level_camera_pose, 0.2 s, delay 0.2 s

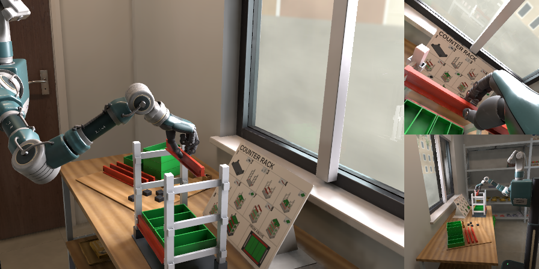R -45 442 1225, 14 99 8, 91 -16 39, 5, tips 15 36 124, 24 56 125, 6 57 125, -10 43 56, -22 42 51. Base. Camera 776, 1 30 95, 100 -2 0
R489611556514599508591484539005t500500500i500500500m500500500r500500500l500500500 B500500500

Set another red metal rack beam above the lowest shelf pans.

R493634558514599506591485538000t502516495i498493497m500494497
